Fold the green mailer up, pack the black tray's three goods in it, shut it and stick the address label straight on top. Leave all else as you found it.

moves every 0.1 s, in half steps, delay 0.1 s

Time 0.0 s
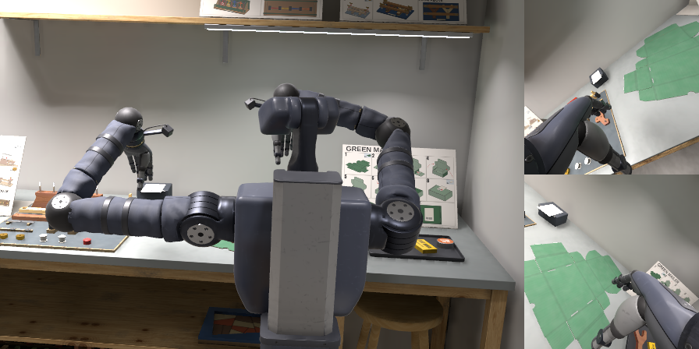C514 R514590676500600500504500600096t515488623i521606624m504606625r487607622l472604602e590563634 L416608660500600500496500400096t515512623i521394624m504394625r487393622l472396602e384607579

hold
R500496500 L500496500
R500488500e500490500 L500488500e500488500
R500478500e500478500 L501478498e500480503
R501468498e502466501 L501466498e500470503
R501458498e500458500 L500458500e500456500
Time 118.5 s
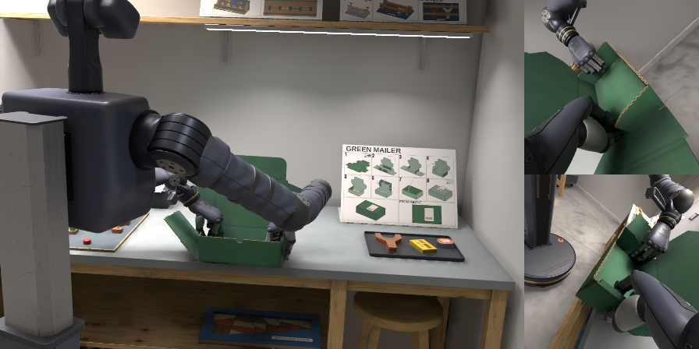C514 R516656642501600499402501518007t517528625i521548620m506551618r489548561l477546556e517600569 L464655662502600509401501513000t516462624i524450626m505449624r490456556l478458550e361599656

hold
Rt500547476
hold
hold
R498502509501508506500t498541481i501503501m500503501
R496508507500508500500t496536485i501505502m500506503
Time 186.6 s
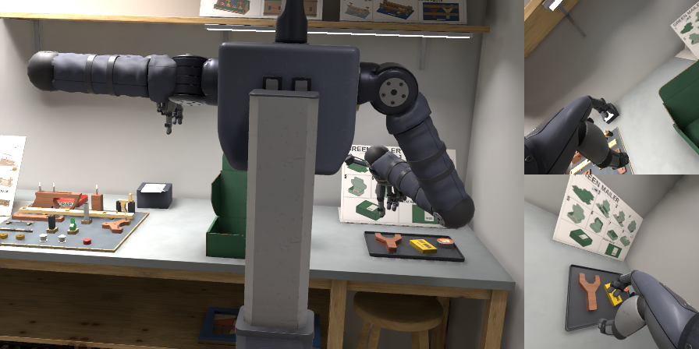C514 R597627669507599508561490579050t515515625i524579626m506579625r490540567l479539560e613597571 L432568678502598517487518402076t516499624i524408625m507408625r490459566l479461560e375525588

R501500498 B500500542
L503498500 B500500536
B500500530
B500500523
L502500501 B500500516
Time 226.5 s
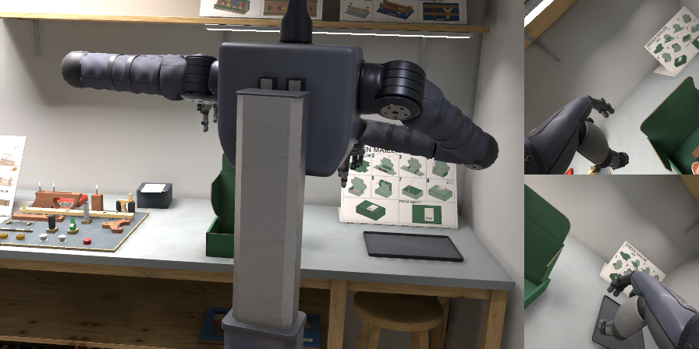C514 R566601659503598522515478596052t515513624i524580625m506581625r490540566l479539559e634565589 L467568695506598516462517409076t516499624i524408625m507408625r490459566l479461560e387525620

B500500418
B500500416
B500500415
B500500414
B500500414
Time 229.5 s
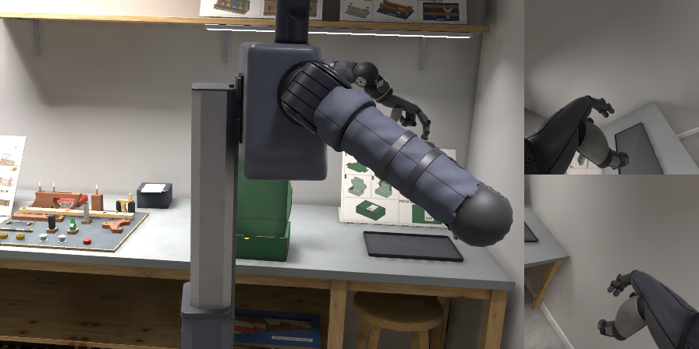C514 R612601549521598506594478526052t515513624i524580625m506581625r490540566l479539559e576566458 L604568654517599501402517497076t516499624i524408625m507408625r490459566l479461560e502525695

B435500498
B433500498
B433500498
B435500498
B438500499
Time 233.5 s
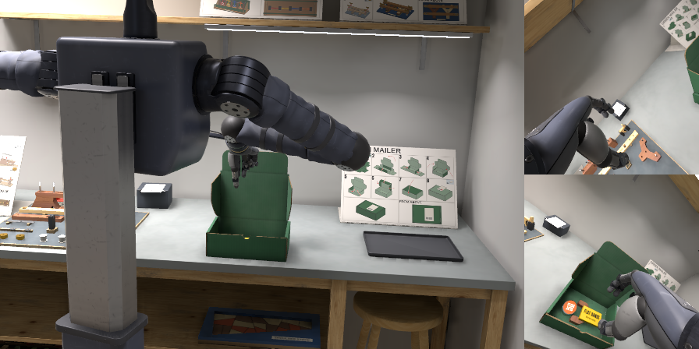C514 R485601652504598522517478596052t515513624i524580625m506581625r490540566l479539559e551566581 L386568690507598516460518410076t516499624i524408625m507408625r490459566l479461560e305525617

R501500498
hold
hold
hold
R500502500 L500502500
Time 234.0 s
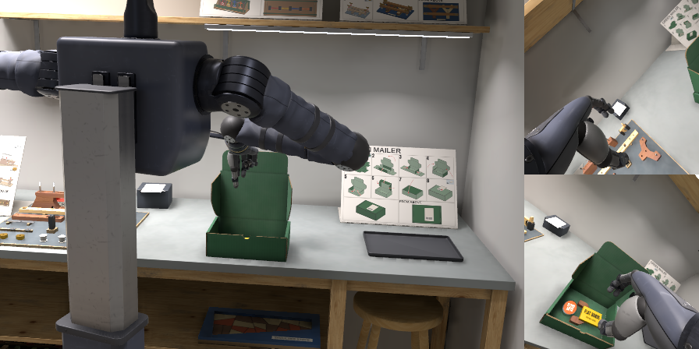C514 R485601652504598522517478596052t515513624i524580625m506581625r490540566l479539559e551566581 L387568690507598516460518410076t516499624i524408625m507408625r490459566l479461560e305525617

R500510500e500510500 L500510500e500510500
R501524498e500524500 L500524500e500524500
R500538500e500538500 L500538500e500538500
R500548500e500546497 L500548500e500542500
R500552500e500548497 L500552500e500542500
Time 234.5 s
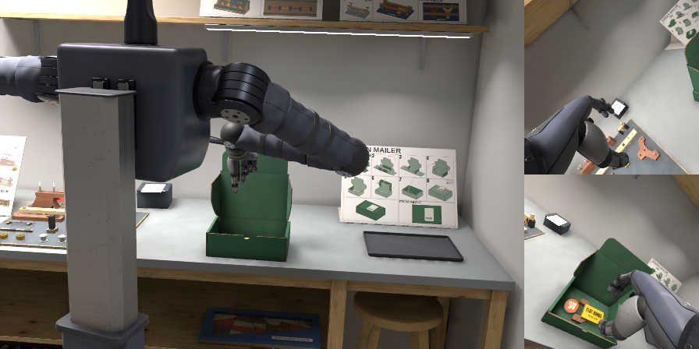C514 R485606652504598522517478596052t515513624i524580625m506581625r490540566l479539559e551570581 L387573690507598516460517410076t516499624i524408625m507408625r490459566l479461560e305530617

R500550500e500546497 L500548500e500544500
R500542500e500542500 L500542500e500542500
R500538500e500540500 L500538500e500542500
R500540500e500540500 L500540497e500540500
R500538500e500538500 L500536500e500540500
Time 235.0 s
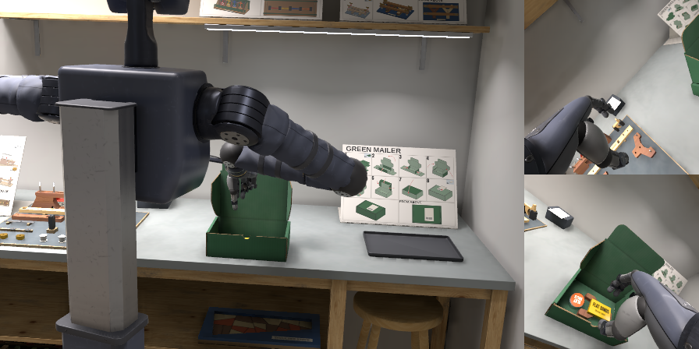C514 R485619652504598522517478596052t515513624i524580625m506581625r490540566l479539559e551582580 L387586690507598516460517410076t516499624i524408625m507408625r490459566l479461560e305541617

R500538500e500538500 L500538500e500538500
R500536500e502538501 L500536500e500538500
R500532500e502538504 L501534498e500540500
R501520498e502528504 L500520500e500534500
L500506500
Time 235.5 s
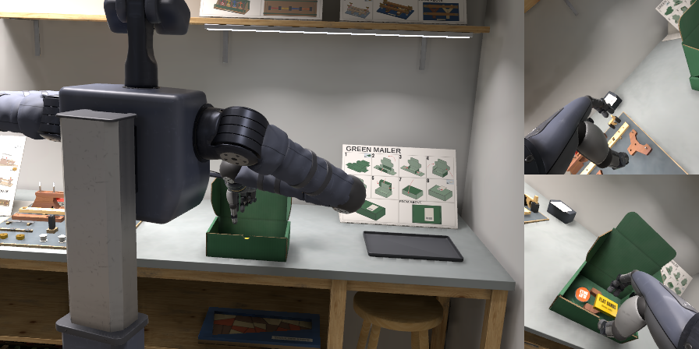C514 R485629652504598522517478596052t515513624i524580625m506581625r490540566l479539559e551593581 L387596690507598516460518410076t516499624i524408625m507408625r490459566l479461560e305552617

hold
hold
R500502500
hold
R513488503500498500500 L516508493t499499500i500501500m500501500
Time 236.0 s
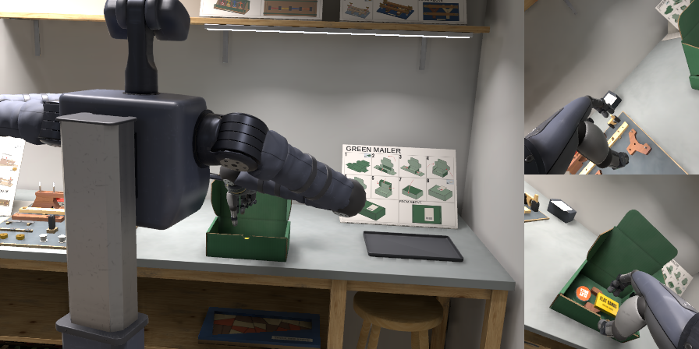C514 R485630652504598522517478596052t515513624i524580625m506581625r490540566l479539559e551594581 L387597690507598516460518410076t516499624i524408625m507408625r490459566l479461560e305554617

R546458507503492500500 L556522474499502502500
R575432513506488499500 L591534456t500497500
R591422516506486499500 L608536449497502500500t500492501i500503501m500503500r500500499l500500499
R591420516504484501500 L608538449496502502500t500498500i500501500m500501500r500501500
R587420518504484501500e541426435 L602538450i500502500m500502500l500499500e575546597
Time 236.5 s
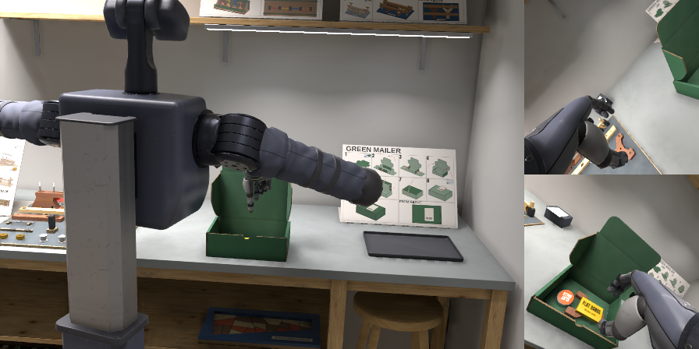C514 R498618655503597525510475596052t515513624i524580625m506581625r490540566l479539559e560583571 L403603682507599515459516410071t515495624i524409626m507409625r490460566l479461560e311559630

R584420518506486499500e530432439 L599540450497502500500t500501500i500499500e588548594
R585420516506488499500 L602538450497504500500t500494500i500501500m500503500r500499499l500500499e602552587
R585422516504488501500 L605538449t500499500m500501500r500499500l500501500e615556581
R583424520504488501500 L605538449496502502500t500493500i500504500m500503500r500499499l500500499
R555434531502492501500 L603538451496504502500t500501500i500499500m500501500r500500501l500500501
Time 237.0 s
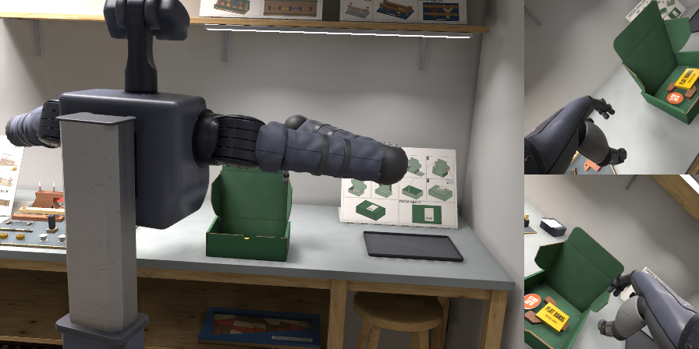C514 R521596660499596529497471596052t515513624i524580625m506581625r490540566l479539559e568567556 L430613669506599512457513411065t515491625i524411626m506412625r490460566l479461559e337573654

R497454557494502501500 L604536457t500502500i500501500
R445474582487512500500 L603534467500504500500t500502500i500502500m500501500e623540527
R421482595484516500500 L602530484500508500500t500501500e611526517
R418484595484518500500 L604526501500510500500i500499500e597520508
R420484592486516498500 L608520514501512498500t500494500i500502500m500503500r500500499l501500499e586512504
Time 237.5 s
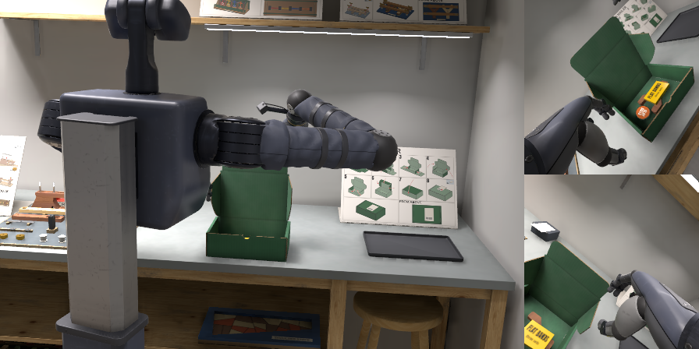C514 R519584676499597523501477597052t515513624i524580625m506581625r490540566l479539559e563563576 L459623659505599510453511412064t515492625i524414626m506414625r490460566l478461560e370585664

R428486586486514498500 L604514525504512495500t500499500i500501500m500502500l501500500e575504500
R441492581490512499500 L594508531511508493500t500495500i500503500m500503500e564500499
R454500577493508499500 L577504533516504493500t501484498i499509499m500509498r500500498l500500498
R467506571494504501500 L557500532523498488500t500498500i500504500m500503500r500500501l499500500
R478506557497500500500 L539494528528492485500t500492499i500505499m500506499r499500500l500500499
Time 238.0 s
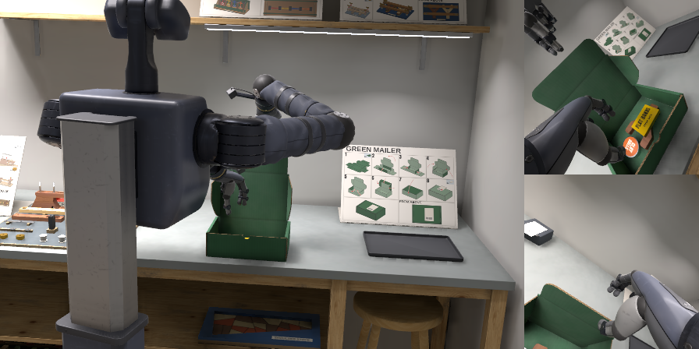C514 R502582698501599511512489599052t515513624i524580625m506581625r490540566l479539559e544557605 L485626665509598516447518417052t515485624i524417625m506418625r490460565l479461559e390586664

R488504529 L523490522535486483500t499505500i500501500m500500501r500500501l500500501
R498500506500500500500 L516488518539484481500t500501500i500501500
L514488517541482482500t500495500i500504500m500503500r500500499l501500500e527514489
L513488519541482482500t500498500i500504500m500503500r500500501l500500501e533512489
L512488520541482482500t501491499i500505500m500505499r500500499l500500499e536514485
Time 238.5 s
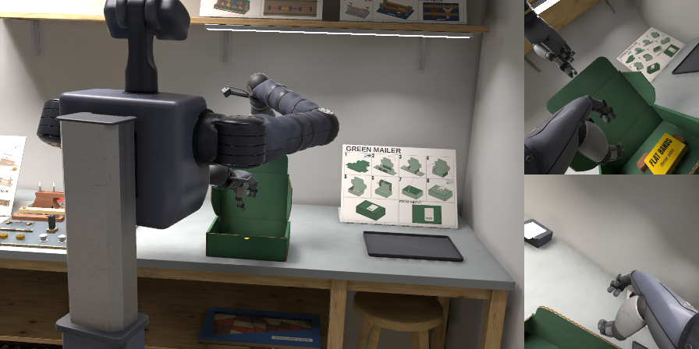C514 R498583706501600508513492599052t515513624i524580625m506581625r490540566l479539559e537556611 L492624673519586548462551423045t515482624i524422625m506422625r490460566l479461559e398590661

L512490520539482481500t500500501i500501500m500501500r500500501l500500501e537516481
L513490522539482481500t500496500i500502500m500502500r499500500l501500500e538514480
R500500500 L512492517534484484500t501487497i499507499m500507499r500500498l500500498e534512481
L506496508520490491500t500502500i500502500m500501500r500500501l500500501
L502498501r500500501l500500501
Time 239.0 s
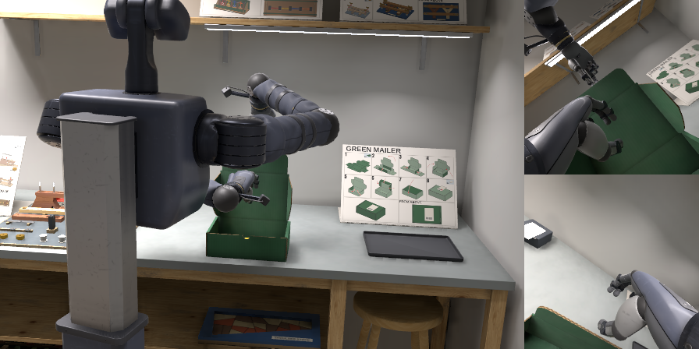C514 R499583706501600508513492599052t515513624i524580625m506581625r490540566l479539559e537557611 L496620679521560577484580442031t516474624i523428625m506428625r490460566l479461559e408594656

L497498500500500500500i501497501m500497501r500500501
hold
L500500500
hold
R501502498 Lt500499500i500502500m500502500
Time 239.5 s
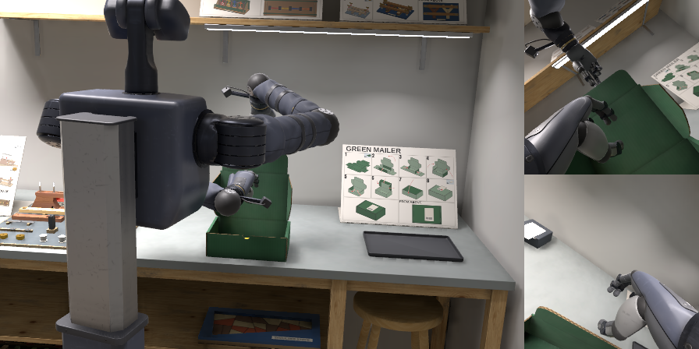C514 R498583706501600508513492599052t515513624i524580625m506581625r490540566l479539559e537557611 L495619680520557579486582444037t515479624i524427626m506427625r490460566l479461560e409594656

R500520500 L501498511
R499540502 L501498524t500497500i500502500m500502500
R498542493e508516494 L503498531t500496500i500502500
R495528481497500500500 L504498529t500499500i500501500m500501500
R496516468 L502500520
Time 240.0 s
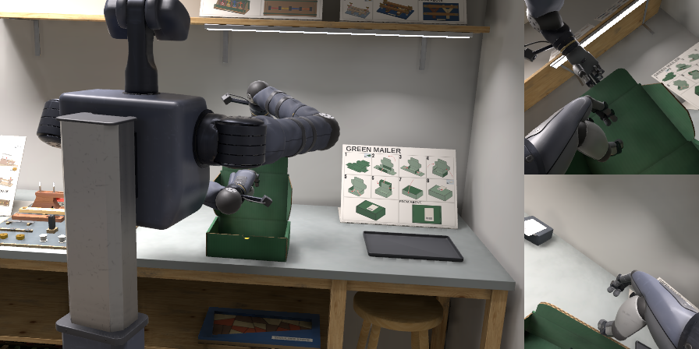C514 R498589706501600508513492599052t515513624i524580625m506581625r490540566l479539559e538560611 L496619684520557579486582444032t515476624i524430626m506429625r490460566l479461560e408594656

R495510462 L499506507
R495512459 L499516502
R495520462 L499524504
R495528465t500495500 L499530507m500498501
R497536466t500494500 L499534507e502508494
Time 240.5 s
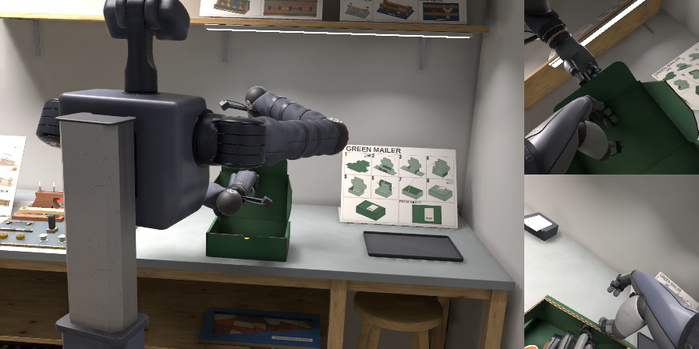C514 R497592696501600508513492599048t515517624i524580625m506581625r490540566l479539559e543562606 L496621685521557580486582445031t515477624i524430626m506431625r490460566l479461560e408595656

R496542471t500492501 L501538506
R496548476t500490501 L499538504
R499550486t500489501 L499538504m500497501
R501546493 L499536507
R500540500t499491500 L499532507
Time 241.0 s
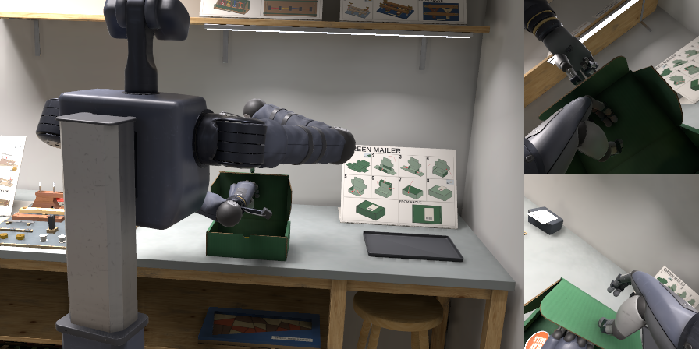C514 R496601689501600508513492599050t515516624i524580625m506581625r490540566l479539559e547567602 L496629685521557580486582445031t515477624i524430626m507431625r490460566l479461560e409598653

R499536504t499492500e498512499 L499526504m499498501
R501530508t499495500e499504502 L488514477496504502500
R502524510t500498500e497506503 L475506443493510502500i500499500m499498501e475504508
R502496507t500502500 L456498424490512502500m500499500e451520503
R500464500t500504500 L439492423490510502500t500502500i500498500m501499499e428542489
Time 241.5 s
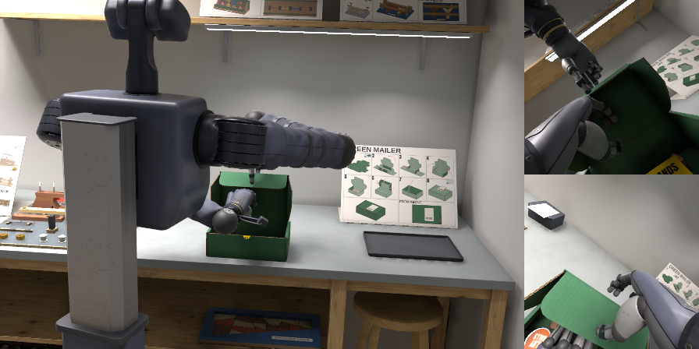C514 R496609690501600507513493599060t515505624i524580625m506581625r490540566l479539559e547570601 L494635679523559578483581444032t515477624i524430626m506428626r490460566l479461560e406601653

R507448504500496500500t500506500 L419488432486506504500i500498500e406554481
R521450512500492500500t499506500 L401480446485502506500t500502500e400534489
R548462514500484500500t499506500 L396476468482504506500t500503500i500498500m500498500e398500506
R576476509503476500500i500499500m500499500 L397472489481508507500i500498500e392472520
R591490498510470501500t500503500i500498500m500498500 L402470515478514510500e376446527
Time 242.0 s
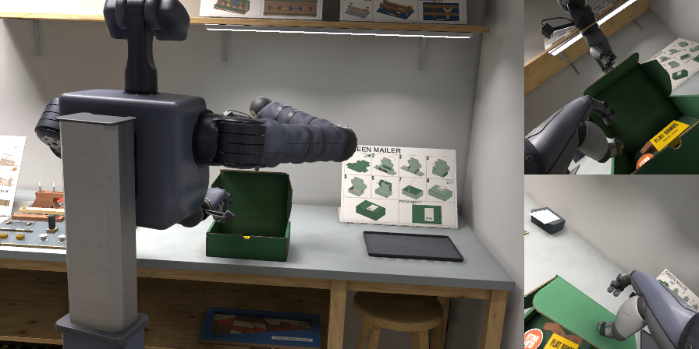C514 R501598692500600506506494600054t515512624i524580625m506581625r490540566l479539559e548564600 L472631663525569568477572435037t515479624i524427626m507427625r490460566l479461560e383608651

R590502486519466505500t501508499i500495499m500495499r500500498l500500499 L405464538478518510500i500499500m500499500e362420525
R580510479528466507500t501514498i499492499m500492498r500500497l500500497 L424460559480520512500
R571518474533466507500t501514498i499492499m500492498r500500497 L448460571480520512500t500502500i500498500m500498500
R560524478532470506500t500495501i500502501m500502501r500500502l500500501 L483462582481518510500
R548530483526476506500t499489502r500500502l500500502 L514464590481514510500t500502500i500498500m500498500e481426520
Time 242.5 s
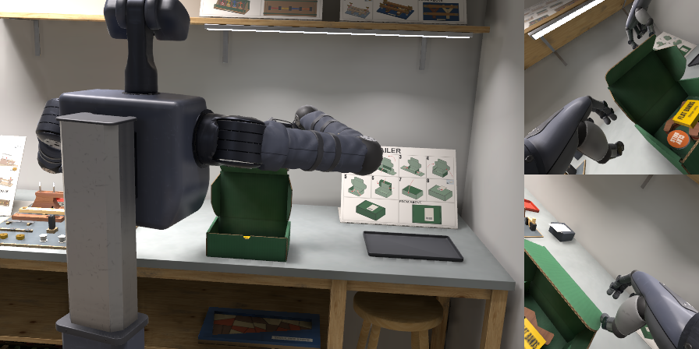C514 R523599689492597524477475594032t516526623i523573624m506573624r490540563l479540557e561570580 L450622674526583549459555427041t515481624i524425626m506425625r490460566l479461560e350588657

R529538493517484504500t499490502 L532468589481512510500t500502500i500498500m500498500e509438526
R513548500509492502500t500496500r500500501l500500501 L540472583484510510500t500502500e527450527
R495550503504496501500 L539480559489508507500
R487550503 L537488534493504502500
R490534502 L537494512497502500500
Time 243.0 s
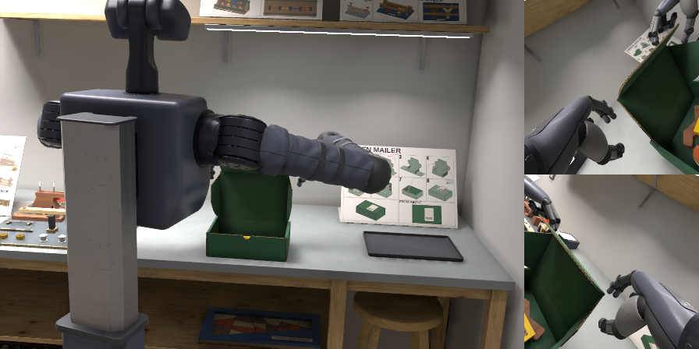C514 R529609687485592537467461586047t515516624i523577626m506578625r490540566l478539559e562577572 L458614694523592533447540425046t515484624i524423626m506422625r490460566l479461560e352573663

L536498501
L525500498
L510502498
hold
hold
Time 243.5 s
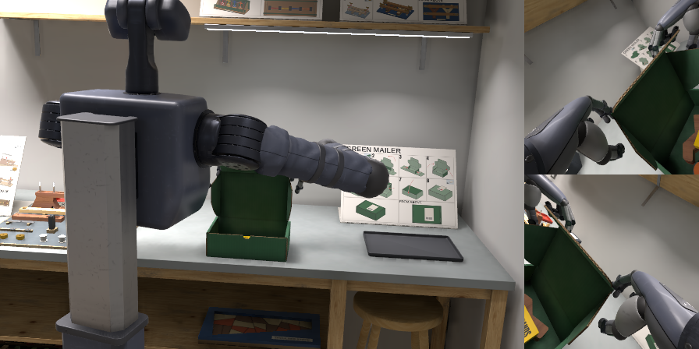C514 R528614688485592537467460586047t515515624i523577626m506578625r490540566l478539559e561579572 L465613696523592532446539425047t515484624i524423626m506422625r490460566l479461560e359574665

hold
hold
hold
L500500503
hold
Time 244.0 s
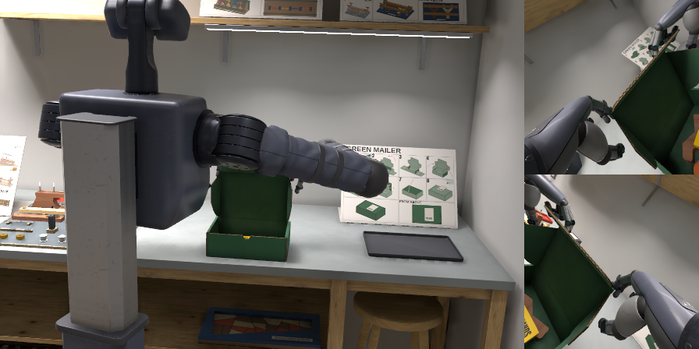C514 R528614688485592537467460586047t515515624i523577626m506578625r490540566l478539559e561579572 L465614696523592532446539425047t515484624i524423626m506422625r490460566l479461560e359574665

L500498500
hold
hold
R488500498 L515500494
R476500498 L529500490
R470500496 L533500486e535500508
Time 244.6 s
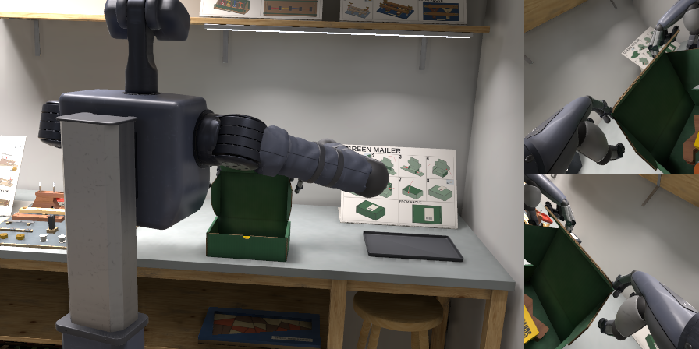C514 R527613688485592537467461586047t515515624i523577626m506578625r490540566l478539559e561579572 L466613696523592532446539425047t515484624i524423626m506422625r490460566l479461560e360574665

R472500493t500501500 L528500485
R476504485500498500500 L519504480
R481508479503496500500i500499500 L511508475501502498500t501498500i500501500m500501500
R489514473504496501500t501502500m500499500 L504512470505504497500
R493518468506496502500t501501500 L498518467505504497500
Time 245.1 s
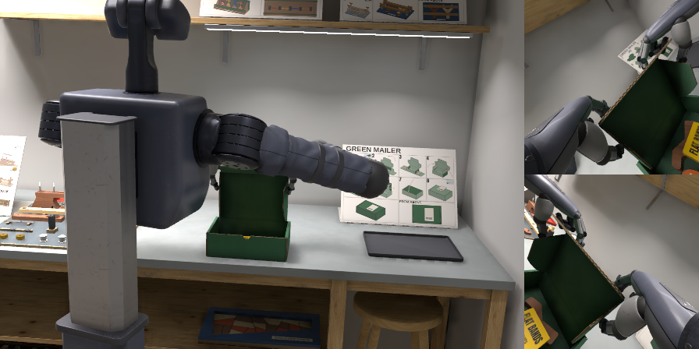C514 R521614685485592537465460585047t514516624i523577626m506578625r490540566l478539559e562580571 L472614691524592532446540426047t514484624i524423626m506422625r490460566l479461560e366576666

R497520466506496505500t501505500i500497500m500498500r500500499 L497522466505506497500m500501500
R497524466506494505500t502510499i500495499m500496499r500500497l501500498 L496524468505506497500i500501500
R496528468506494502500t502514498i500492499m500494499 L494526466504504495500t501494499i499504499m500503499r500500499l500500499
R496530468506496502500t501508499i500494499m500496499r500500497l501500497 L494528469504504495500t502490499i499506499m500505499r500500497l501500497e492522491
R496532471506496502500t500503500i500494500m500497500r500500497e505504473 L496532471507504495500e494522492
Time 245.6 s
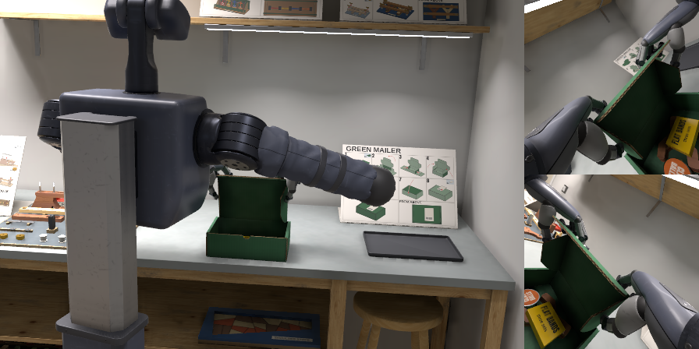C514 R520620676481589542463454581036t515523624i523575625m506573625r490540564l479539558e563582562 L472620682528589535444545430043t514482624i524424625m506424625r490460566l479461560e364582664

R497536472506496502500i500496500r500500498 L496534473507504495500t501496500i500503500m500501500
R498538475505498504500t500499500i500499500m500501500r500500501l500500501 L496536476504502495500t500502500i500499500m500498500r500500501l500500501
R498540480505498504500t501500500i500501500m500501500 L497538482504500495500t499503500i500499500m500499500r500500502
R498540483506498502500t501499500i500502500m500503500 L497538485505500497500t499504500i500498500m500498500
R500538484503498500500t501501500i500499500m500501500 L497536485504502498500t500501500i501500500m500499500l500500501
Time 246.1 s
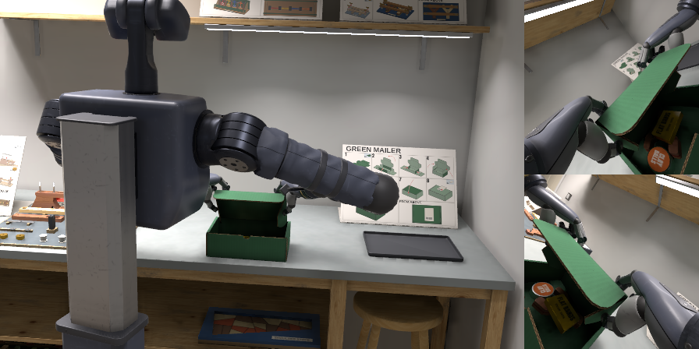C514 R519628670477586546463448577034t515524624i524575626m506572624r490540563l479539557e564585555 L471629676533586539445551434038t514479624i523425625m506427625r490460564l479461558e363589661

R503528484493492496500t500499500i500500499m500502500 L493528484495508506500t500502500i500499500m500498500
R506520484484486492500t500497500i500502500m500503500 L489520485486514514500t501504500i500497500m500496500e485474508
R510516485477482486500t501490500i500506499m500507500r500500501l500500501 L486514488480518517500t501506500i500495500m500495500e487456515
R510514485474482484500i500503500m500504500r500500502 L485514487479518519500
R509512486476486485500t500491501i500504500m500506501l500500502 L489510488481516520500t500504500i500497500m500496500
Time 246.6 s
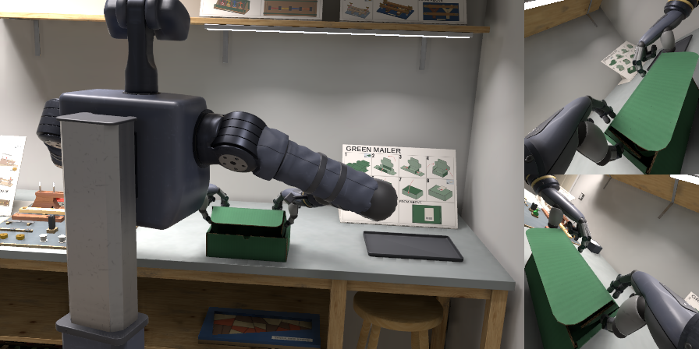C514 R520636665478590537453457577043t515521624i524581625m506576624r490540563l479539557e563587554 L468636671530591530435542436048t514484624i524419625m507422625r490460565l479461559e360587661

R506510490480490486500i499502500r500500502 L492510491483512520500t500504500i500497500m500496500r500500501
R504510493482490487500t500495501i499503500m500505501 L496510492486510517500m500496500
R502508494482490487500t500496500i500503500m500505500 L497508495487508515500t501504500i500497500m500496500l500500501
R503488505488490493500m500505500 L496488507491510511500
R505466519497488497500t500497500m500505500 L498468524496512505500t501504500i500498500m500496500
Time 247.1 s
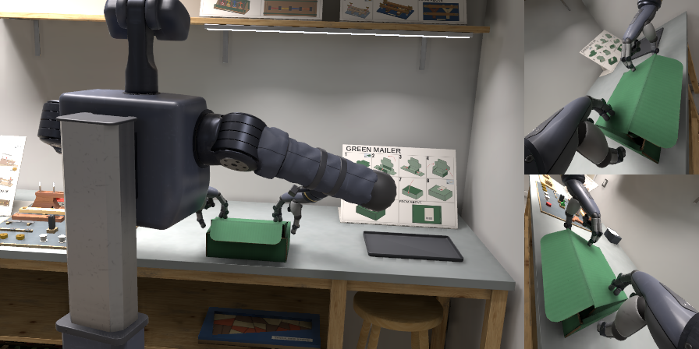C514 R522639661487598517440479577061t515510625i523587625m506584625r490540566l479539559e563584561 L466639668517598513423521440060t514490624i524413625m507416625r490460566l479461559e361579664

R509454533500490500500t500498500m500502500 L500464544501512498500
R510452545500494500500m500499500e494484542 L503470559504514495500t500504500i499497500m500496500e486462504
R507450550i500499500 L506482580505514491500e492468504
R504444548500502500500t500501500i500497500m500497500 L508500593506512490500i500499500e497480503
R500430521502510501500t500505500 L510528584504508493500
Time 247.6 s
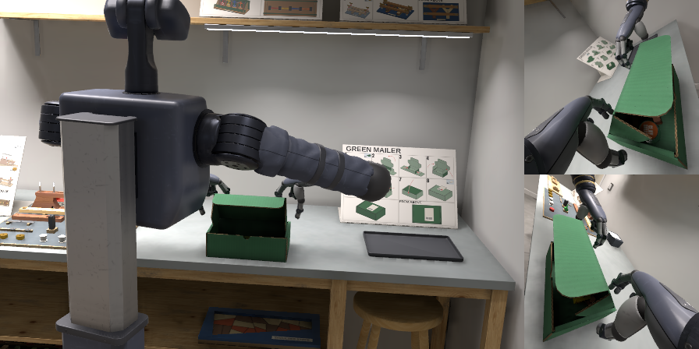C514 R524628670487598514435481573065t515507625i524588625m506587625r490540566l479539559e562580570 L466632681520597512417523449070t515495624i523409625m507411625r490460566l478461560e358569666

R495416488502516501500t500502500i500497500m500498500 L513554566504504495500i501501500
R484418466503520500500t500506500i500496500m500497500 L512566541503502497500
R472428461503522500500t500500499i500498500m500498500 L509568523
R449454468503520503500t500505499i500497500m500497499 L504564511
R430478475503518503500t500501500i500499500m500499500 L500556503
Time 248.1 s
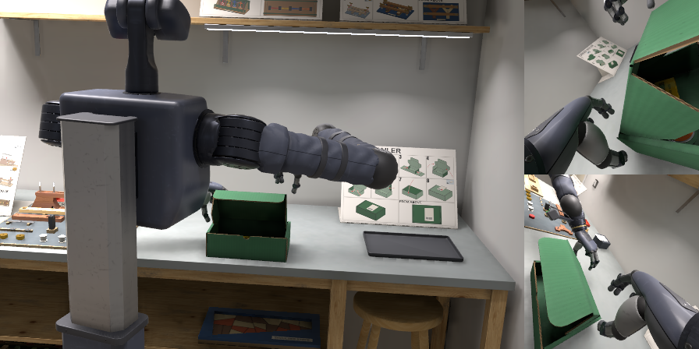C514 R521608668489598518446479582056t515512624i524583625m506583625r490540566l479539559e565572566 L470645697524596513416528454070t515496624i524410625m507411625r490460566l478461560e364575666

R416494482502518501500t500499500 L498532499
R413500482502518501500
R410502483503518503500e490510531
R410502483503520503500t500501500
R410500483503520503500t500501500i500499500m500499500
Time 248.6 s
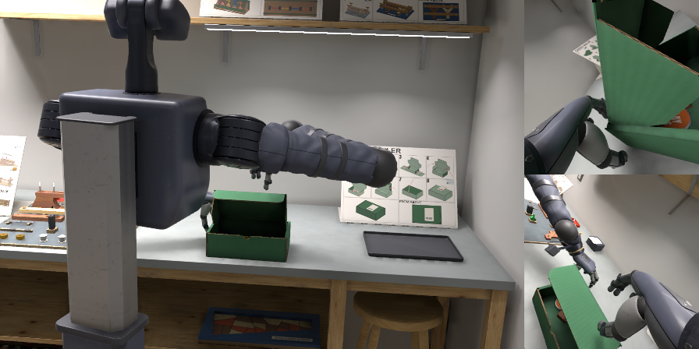C514 R499605663491597522461476589056t515512624i524582625m506582625r490540566l479539559e564572569 L470652697524596513416528454070t515496624i524410625m507411625r490460566l478461560e365581665

R416500485503518503500
R448500490
R483500496 L500500500
hold
hold
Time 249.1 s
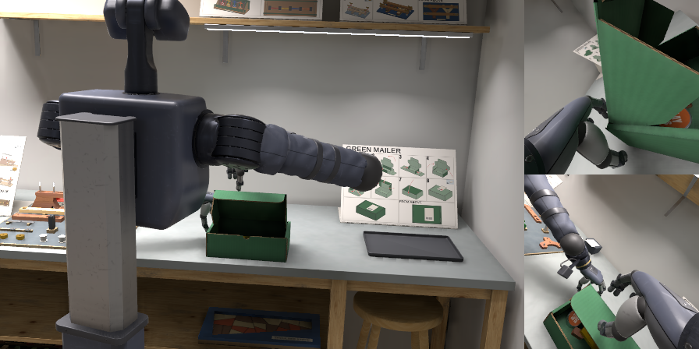C514 R483605660492597525472474592054t515512624i524581625m506582625r490540566l479539559e559578579 L469652698524596513416528454070t515496624i524410625m507411625r490460566l478461560e365581665

hold
hold
R497514510497504500500 L499500492
R496528517496506499500 L500500482
R496542515496504499500 L498500477
